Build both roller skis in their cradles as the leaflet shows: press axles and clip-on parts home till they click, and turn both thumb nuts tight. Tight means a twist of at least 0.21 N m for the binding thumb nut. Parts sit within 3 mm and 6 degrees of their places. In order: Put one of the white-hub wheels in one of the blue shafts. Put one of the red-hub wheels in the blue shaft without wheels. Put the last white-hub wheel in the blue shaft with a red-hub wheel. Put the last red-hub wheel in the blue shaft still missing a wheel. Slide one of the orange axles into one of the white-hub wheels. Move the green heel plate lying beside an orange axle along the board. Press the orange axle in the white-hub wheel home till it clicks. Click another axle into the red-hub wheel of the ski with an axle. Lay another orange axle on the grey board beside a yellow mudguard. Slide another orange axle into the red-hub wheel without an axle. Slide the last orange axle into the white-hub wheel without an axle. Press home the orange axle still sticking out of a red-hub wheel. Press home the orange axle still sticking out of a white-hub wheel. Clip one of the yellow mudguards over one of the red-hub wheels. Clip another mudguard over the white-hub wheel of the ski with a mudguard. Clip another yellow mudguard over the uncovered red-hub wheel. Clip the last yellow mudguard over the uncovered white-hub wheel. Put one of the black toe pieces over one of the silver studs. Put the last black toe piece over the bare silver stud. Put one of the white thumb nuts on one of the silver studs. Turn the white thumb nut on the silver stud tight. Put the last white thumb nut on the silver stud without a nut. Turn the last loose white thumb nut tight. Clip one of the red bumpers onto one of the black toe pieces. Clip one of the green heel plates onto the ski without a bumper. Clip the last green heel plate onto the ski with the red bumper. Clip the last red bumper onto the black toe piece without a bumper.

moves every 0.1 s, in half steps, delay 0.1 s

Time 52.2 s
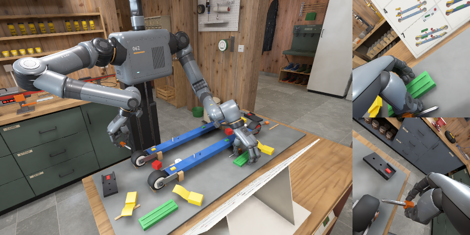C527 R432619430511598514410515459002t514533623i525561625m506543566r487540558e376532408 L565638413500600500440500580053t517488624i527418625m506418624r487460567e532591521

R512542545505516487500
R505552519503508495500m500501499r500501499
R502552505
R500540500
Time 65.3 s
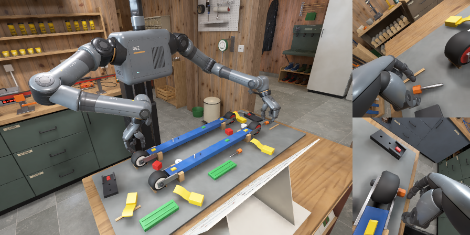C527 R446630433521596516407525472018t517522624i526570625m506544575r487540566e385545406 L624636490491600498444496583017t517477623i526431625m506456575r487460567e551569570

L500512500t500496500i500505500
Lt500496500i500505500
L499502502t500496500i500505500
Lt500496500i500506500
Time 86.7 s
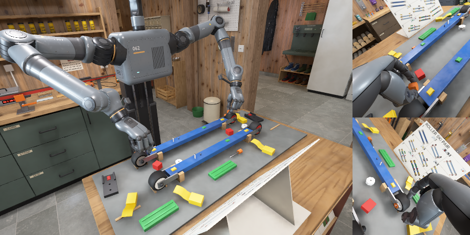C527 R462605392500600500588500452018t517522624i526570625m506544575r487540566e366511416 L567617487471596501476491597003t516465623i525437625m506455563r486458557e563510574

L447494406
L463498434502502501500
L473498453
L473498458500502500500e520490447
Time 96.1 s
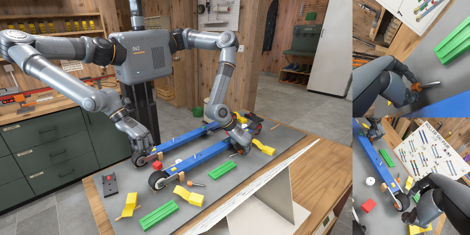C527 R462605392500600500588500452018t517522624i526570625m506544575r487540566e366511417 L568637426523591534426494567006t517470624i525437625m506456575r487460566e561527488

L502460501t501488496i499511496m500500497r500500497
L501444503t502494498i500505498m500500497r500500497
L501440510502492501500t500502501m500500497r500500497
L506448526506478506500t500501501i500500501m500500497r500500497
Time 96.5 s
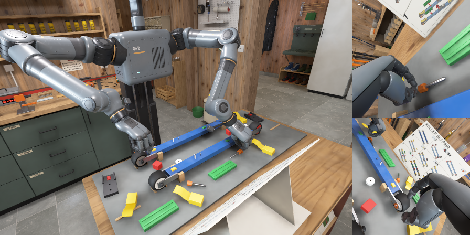C527 R462605392500600501588500452018t517522624i526570625m506544575r487540566e366511417 L568630426522591534426493567000t517459620i524447622m506456571r487460563e563523491

L513466535508472507500t499504503i500497503m500500505r500500505
L510486524504482505500t499502502
Lt500500502i500500502
Lt500496500i500504500
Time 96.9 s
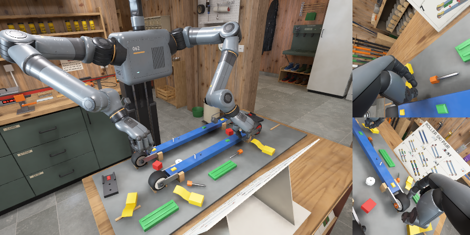C527 R462605392500600501588500452018t517522624i526570625m506544575r487540566e366511417 L569623432514591540417488555000t517463623i524444625m506457573r487460565e566518495

L500500500t500499500i500502500
L500496500t500509500i501492500
L500490500t500514500i501487500
L493490492494510494500
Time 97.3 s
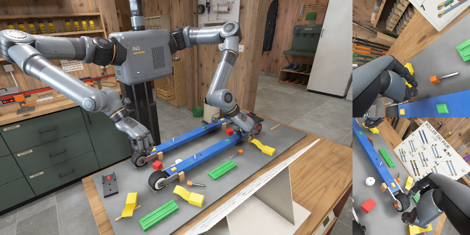C527 R462605392500600501588500452018t517522624i526570625m506544575r487540566e366511417 L569622432513591540417488555000t517462623i524445625m506456575r487460567e566518495

L488498480488522489500
L486510476484524487500
L487520482487522491500
L492520489491514495500
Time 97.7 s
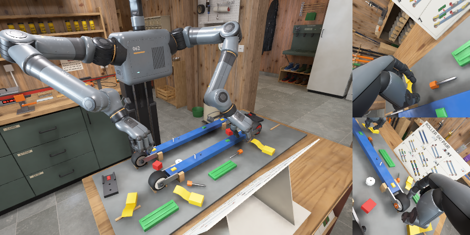C527 R462605392500600500588500452018t517522624i526570625m506544575r487540566e366511417 L568622428524592531424497565013t517474623i525433625m506456575r487460567e566518495

L499516497
L502510501498500499500
hold
hold
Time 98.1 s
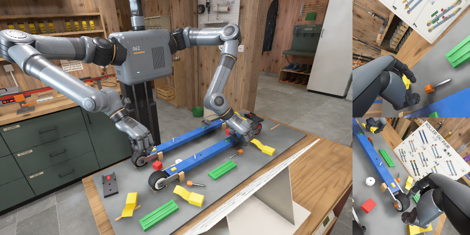C527 R462605392500600501588500452018t517522624i526570625m506544575r487540566e366511417 L567625427527593526428502570013t517474623i525433625m506456575r487460567e565521495

L501518498500496500500
L502538497500494500500e489526483
L501548498e487530482
L501544498
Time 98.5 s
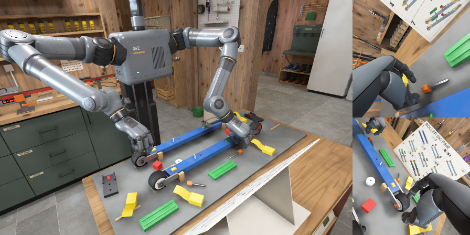C527 R462605392500600500588500452018t517522624i526570625m506544575r487540566e366511417 L567629427527593527427502568013t517474623i525433625m506456575r487460567e564524493

L500536500
L499526502
L499514502
hold
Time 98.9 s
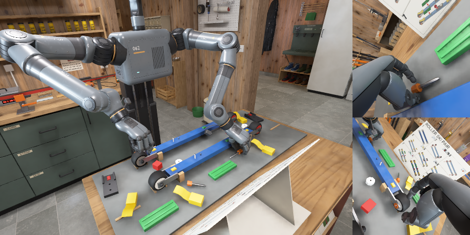C527 R462605392500600501588500452018t517522624i526570625m506544575r487540566e366510416 L567637426527593527426502568013t517474623i525433625m506456575r487460567e563529491

hold
hold
L500504500t500495500i500504500
hold
L499506502t500495500i500504500
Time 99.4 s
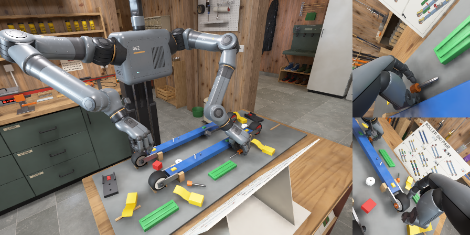C527 R462605392500600500588500452018t517522624i526570625m506544575r487540566e367510416 L567638426527593526426503568010t517473623i525435625m506456575r487460567e563530491

Lt500496500i499505500
Lt500496500i499505500
L498506503t500501500i499506500
Lt501496499i500506498
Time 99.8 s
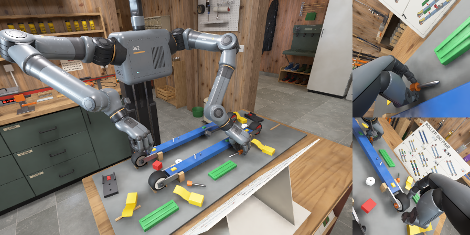C527 R462605392500600500588500452018t517522624i526570625m506544575r487540566e366510416 L567637426528593526426503568006t517469624i525436626m506456575r487460567e563530491

Lt501490497i499512495m500500497r500500497
Lt502484495i499516493
L498504503m500500497r500500497
L498496503t503485495i499514495m500500497r500500497
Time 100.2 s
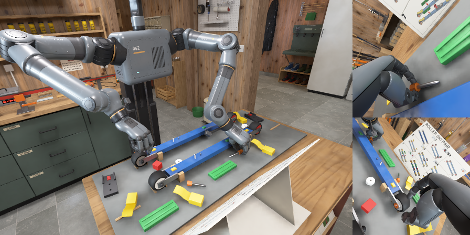C527 R462605392500600501588500452018t517522624i526570625m506544575r487540566e366510416 L567638426527593526426503568004t516468623i525439624m506456572r487460564e563530491

L498484503m500500497r500500497
L502460501t503488497i499512496m500500497
L502442501500498500500t502493499i499508498m500500497r500500497e510458508
L502440508502492501500t502495499i499506498m500500497e509456512
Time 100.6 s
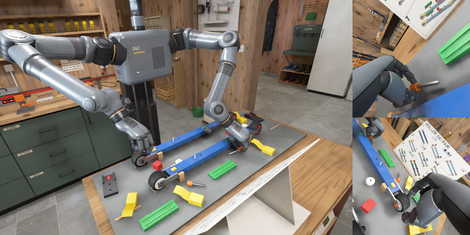C527 R462605392500600501588500452018t517522624i526570625m506544575r487540566e366510416 L567632426527593526426502568003t516467623i525439625m506456569r487460561e564527492

L506446522503482502500t502493498i499507498m500500497r500499497e511462517
L515458547503462506500m500500497e512472523
L525472575504442509500t502491497i499509497e517476532
L531480593505428512500t502490497i499511496m500499498r500499499e521484544
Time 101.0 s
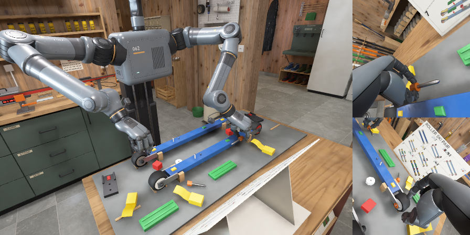C527 R462605392500600501588500452018t517522624i526570625m506544575r487540566e366511417 L569622434518593532414499551004t516468623i525438625m506456565r487459558e566519496

L532486603504422514500t502488497i499512496e525488555
L532494607501420514500t502487496i499513495r500499499e525492562
L532498607501420514500t503485496i499515495r500499499e522490567
L533502610499418513500e520492575
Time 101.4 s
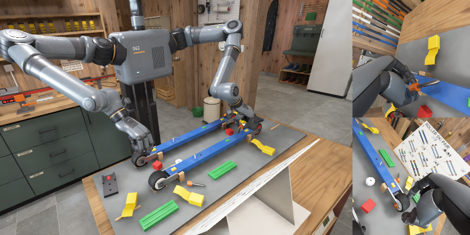C527 R462604392500600501588500452018t517522624i526570625m506544575r487540566e366510416 L575619456489593535401489497004t516468623i525439625m506455564r487458557e572516508

L532508611497418514500e518496583
L530512610495420513500e513494587
L529516605494424510500e507494586
L523520586493438508500e503500565
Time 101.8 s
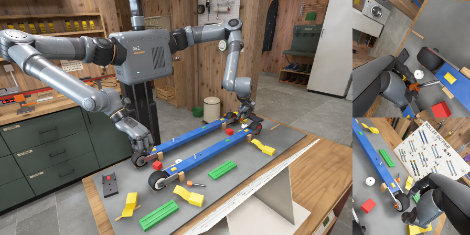C527 R462605392500600501588500452018t517522624i526570625m506544575r487540566e366511417 L581621478464592517420479443004t516467623i525439625m506455564r486457556e575514525

L516526562495456504500
L509536533499476502500t503490497i499510496
L503542511t502495499i499506498
L500534500500500500500
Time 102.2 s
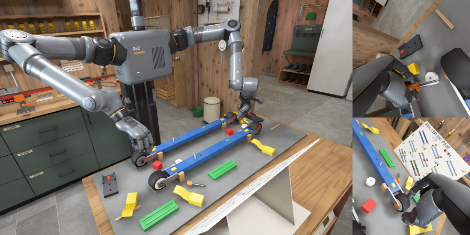C527 R462604392500600500588500452018t517522624i526570625m506544575r487540566e366511416 L584628489458591503440475424004t516467623i525438625m506455564r486457556e576515535

L500522500
L499512502r500500501
hold
hold
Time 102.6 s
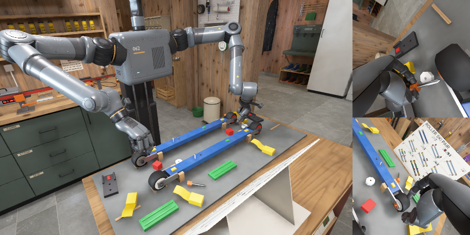C527 R462605392500600501588500452018t517522624i526570625m506544575r487540566e366511417 L584632489458591503439475425005t517468624i525438625m506455564r486457557e576519533

hold
hold
R500494500t500496500i500504500 L502498497497488498500
R502488501500502500500 L503496495495478497500
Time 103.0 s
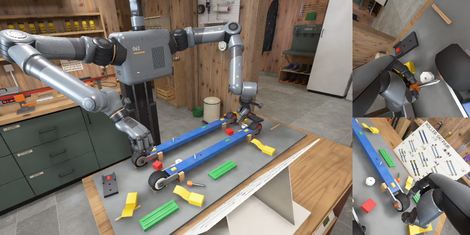C527 R462605392500600501588500452018t517522624i526570625m506544575r487540566e366511417 L584632489458591503440475424005t517468624i525438625m506455564r486457557e576519533

R513494501497514501500 L503496495497482498500
R526506498494528503500 L505498491
R545516493490544506500 L509502489
R561524486487560507500 L509502489
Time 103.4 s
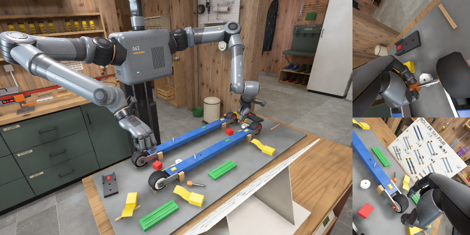C527 R466605392498600498580500440024t517519624i526574625m506544575r487540566e368512414 L584632487460591496448474419005t517468624i525438625m506455564r486457557e576519533

R573528483484570507500 L507500492
R577530485483576511500 L502500497
R577534488483578514500
R577540488485576515500
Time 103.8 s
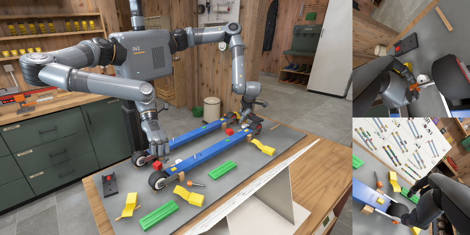C527 R480611388488599492540497408024t517519624i526574625m506544575r487540566e389527401 L585632485460591496448474419005t517468624i525438625m506455564r486457557e576519532

R576546487490576517500e676572499
R576548487492576518500e679546519
R569546488495568518500e666528535
R561540488496560516500e644524550
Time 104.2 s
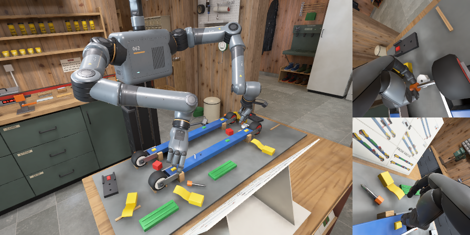C527 R496621385472596497486493401024t517519624i526574625m506544575r487540566e425542399 L585632486460591496448474419005t517468624i525438625m506455564r486457557e576519532

R546534491498548512500e612522553
R530528496499532506500e579512544
R514524496499516502500e546504528
R505518496e522506514
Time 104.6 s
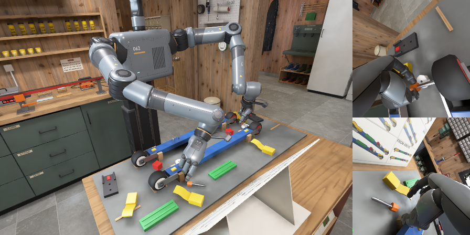C527 R504628383465593506457490410024t517519624i526574625m506544575r487540566e450547409 L586632486459591496448474419005t517468624i525438625m506455564r486457557e576519532

R499514497500500500500
hold
hold
hold
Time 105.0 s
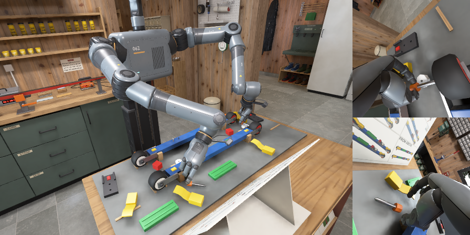C527 R504630383464593506456489411024t517519624i526574625m506544575r487540566e453548411 L585632486459591496448474419005t517468624i525438625m506455564r486457557e576519532

L507500492
L514500483502500501500
L518500476
L520500472
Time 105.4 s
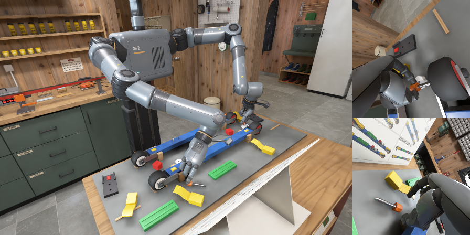C527 R504630383465593506456489411024t517519624i526574625m506544575r487540566e453548411 L587632483459591497448474419005t517468624i525438625m506455564r486457557e576520530

L520500472
L516498475
L513498480
L509500487
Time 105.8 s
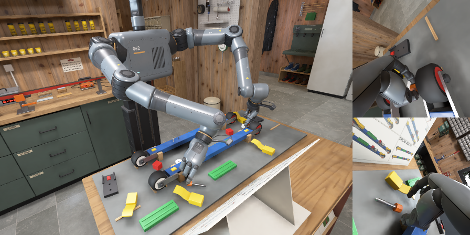C527 R504630383465593506457489411024t517519624i526574625m506544575r487540566e453548411 L591632477459591497448474419005t517468624i525438625m506455564r486457557e576522525

L506500494
Lt501493498m500500501
hold
hold
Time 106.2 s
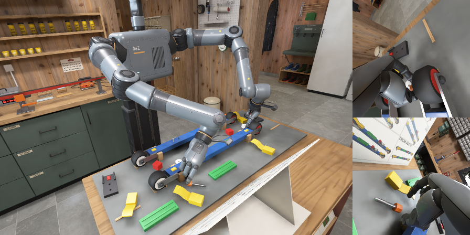C527 R504630383465593506456489411024t517519624i526574625m506544575r487540566e453548411 L592632476459591497448474419005t516468624i525438625m506455564r486457557e576523524

R499514502500498500500t500507500i500495500 L501500498t501496499i500503499
R496530503502496501500 Lt501500500i500501500m500500499
R497538501i500495500 Lt500501500i500499500
R500534500500498500500t500505500i500495500 L499500502t500502500i500498500
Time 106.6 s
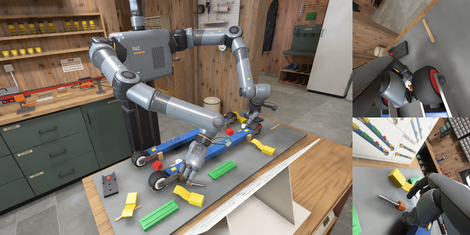C527 R504634383464593506458490410017t517524624i526570625m506544575r487540566e453549412 L592632476459591497448474419006t516469624i525438625m506455564r486457557e576523524

R500524500t500505500i500495500 Lt500502500i500498500
R500514500i500495500 L498500503t500503500i500497500
R500506500t500505500i500495500 L494500506t501509500i501493500m500501504r500501503
Rt501505500i500495500 L490498510t501507500i501494500m500500506r500502506e501492503
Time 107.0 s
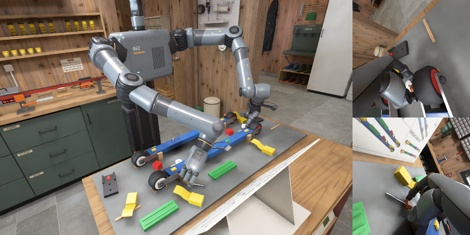C527 R504639383464593506459490410009t516529624i525565625m506544575r487540566e455551415 L592632477459591497448474419010t516472624i525435625m506455564r486457557e576523524

Rt501505500i500494500 L483498514500502500500m500500506r500502507
Rt501506500i500496500 L476496514502506501500t500501500i500499500m500500506r500501506
Rt501505498i499496498 L469490503502514501500m500500505
Rt502511496i499490496m500500497r500500498 L467486489502518501500m500501504
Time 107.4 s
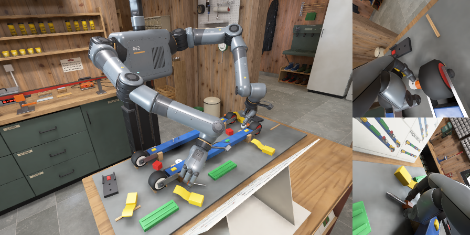C527 R504639383464593506459490410005t516531624i525562626m506544575r487540566e455551415 L588631480459591499445474420018t517478624i526430625m506456571r487459565e576521526

Rt503516494i499485493r500500497 L482490483502512501500m500500503r500500501
R498500499t503514496i499487495m500500497 L498496483
R498492499t502508498i499492497m500500497r500500497 L508500486
R500482500t503506499i500494499m500500497r500500497 L510502485
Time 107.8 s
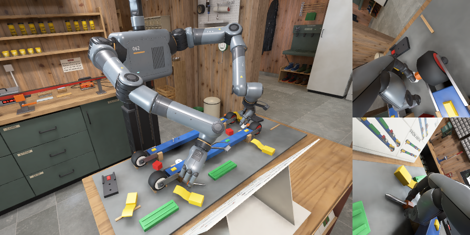C527 R504639383464593506459490410003t515532623i525560624m506544572r487540564e455552415 L585629476458591503440475424018t517478624i526430625m506456575r487459566e576520525

R500462500m500500497 L514504483
R500446500m500500497r500500497 L514504478
R497438501501502498500m500500497 L512502479
R492438502505506498500t501509498i499491497m500500497r500501497
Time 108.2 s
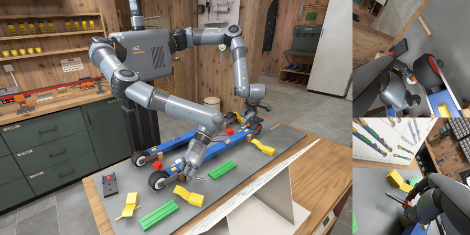C527 R504629384465593506459490409004t516532624i525561625m506544568r487541560e452548411 L586630475458591503441475423019t517478624i526429625m506456575r487459566e575522522

R469446506513518498500t501510497i499490496m500500497 L507500492
R441458515520532493500t502512497i499488496r500501498e439460457 L500498500497504501500
R412472527526546487500t503513496i499487495m500501498r500501498e414454453 L493496508
R389482539531558481500t504515496i499486495e378468456 L489496512i500501500
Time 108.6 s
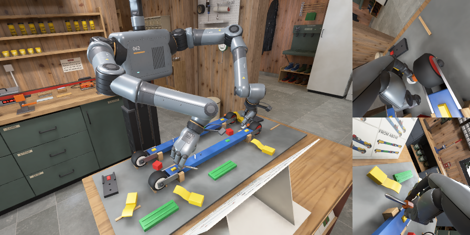C527 R495619387472594520444501417004t515532623i525561625m506544565r487542558e443540404 L586630475458591503440475424018t517478624i526429625m506456575r487459566e576522523

R378496547534562475500t504515495i499485494r500501499 L489498512
R377506549531562474500
R384514545526558473500 L498498503
R403524540521550475500 L501500503
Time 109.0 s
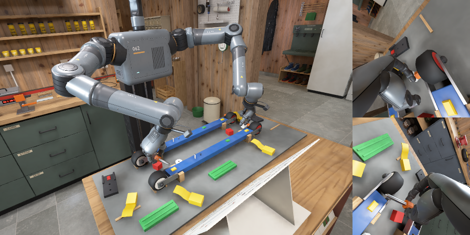C527 R471618398504589545417528451004t515533623i525560625m506545564r486543556e413537397 L585630476458591503439474425018t517478624i526430625m506456575r487459566e576520525

R434536528514534483500 L503500504
R464544516508520490500
R487548507505510496500t504513496i499488495
R497550501t503508498i499492497
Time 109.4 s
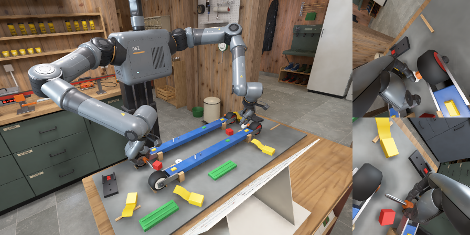C527 R459625403524584549413541473004t515533623i525560625m506545564r486543556e392537401 L585629477458591503439474425018t517478624i526430625m506456575r487459566e576520525

R500540500t503506499i499494498
R497524501 L499500497
hold
R497502501t502507498r500500501
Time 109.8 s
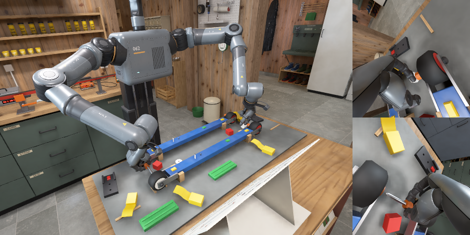C527 R459633404525583550413541474005t516532624i525561625m506545564r486543556e393541402 L585630477458591503440474425018t517478624i526430625m506456575r487459566e576520525

hold
hold
R503500495497498498500 L500498500
R503498490495496497500 L500494500
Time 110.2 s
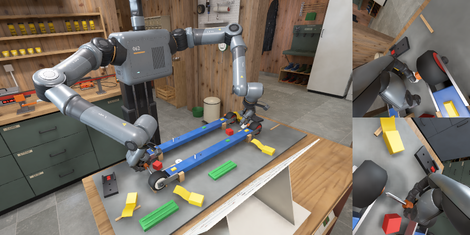C527 R459633403525583549413541474005t516532623i525561625m506545564r486543557e393541402 L585630477458591503440474425018t517478624i526430625m506456575r487459566e576520525

R506498490497496496500 L500486500
R506498490 L500480500e499482506
R508498490 L500474500e499478506
R508500490 L500470500
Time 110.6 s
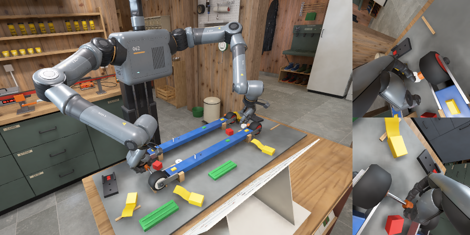C527 R461632401525584549414543471005t516532623i525561625m506545564r486543557e393541402 L585626477458591503439474425018t517478624i526430625m506456575r487459566e576519526

R504500493 L499476502
L500484500
L500490500
L500496500
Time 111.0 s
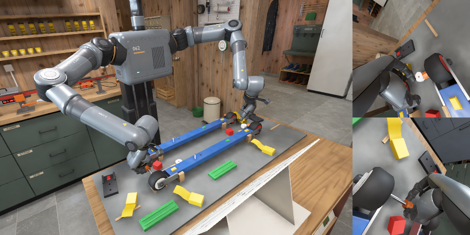C527 R461632400525584549414543471005t516532623i525561625m506545564r486543557e394541401 L585622477458591503440474425018t517478624i526430625m506456575r487459566e576516527

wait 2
Lt500501500i500498500
R500500500 Lt500508501i501489502m500499511
Lt500521502i502476502m500487533
Lt500530499i503472499m500458546
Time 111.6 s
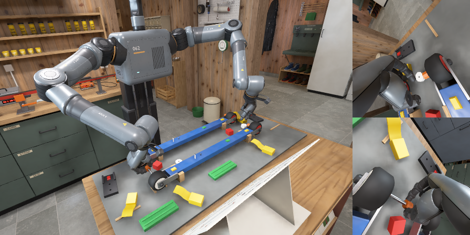C527 R461632400525584548414543471005t516532623i525561625m506545564r486543557e394541401 L585622477458591503440474425021t517479624i526428626m506456577r487459566e576515528

Lt501527497i502475496m500445538
Lm500450518
Lt500508498m500471503
Lm500487499
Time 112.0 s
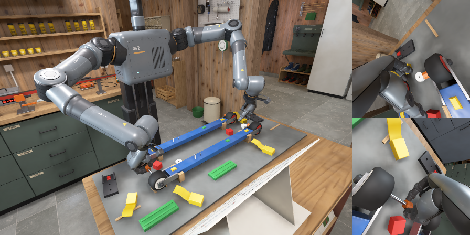C527 R461632400525584548414543471005t516532623i525561625m506545564r486543557e394541401 L585622477458591503440474425091t517510623i528400625m506406625r487459566e576515528

hold
R505500496 L499496502t500495502i500504500m500507500
R511500488 L501488503501500498500t500489502i499510500m500512500
R516500479499498502500 L505484516501508494500t500489501i499510500m500512500
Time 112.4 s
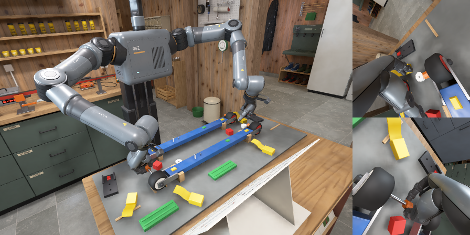C527 R462633399525584549414543471005t516532623i525561625m506545564r486543557e394541401 L585621477458591503440474425096t517512622i529399625m506394624r487459566e576515528

R519500474 L512482541505522487500t500489501m500512500
R520498472500500500500 L520486571510536478500i499506499m500512500
R519498474 L528492598510550469500t500496499i499510499m500512500
R514498478 L525500599508550468500t500497498i499510500m500506500
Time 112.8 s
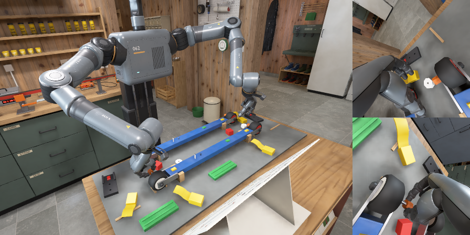C527 R465633394524584549414542471005t516532623i525561625m506545564r486543557e399542400 L588618485468594512427483434071t517498625i528410625m506411625r487459566e576512535

R511498483 L516508575506536476500t500493499i500504500m500505500
R508500490 L508514543503520486500t500490500i500503500m500504500
L505518516501510494500t500498500i500502500m500503500
R502502497 L502516501t500494500i499506499m500505499r500500498e502512501
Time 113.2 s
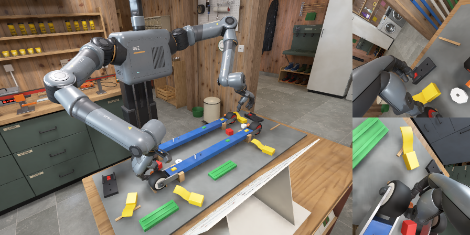C527 R468632391525584549414542471005t517532623i525561625m506545564r486543557e402543400 L593619502489597522410500456057t517492624i527418625m506419625r487459566e574511548

Lt500497500i500501500m500501500r500501500e501510503
L499502502i500501500m500502500
Lt500491499i500503500m500503500r500500499
Lt500499500i500499500m500499500r500500501
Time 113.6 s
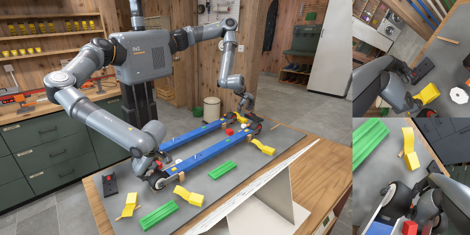C527 R468633390525584549414542471005t516532623i525561625m506545564r486543557e402543400 L593621502490597523409501458049t517487624i526421625m506422624r487460566e574513548

Rt500503499i500496499 L500512500i500499500
Rt499500500i500499500 L500536500500498500500t500503500
Rt500499500i500501500 L502554501
Rt500498500i500502500 L502560501
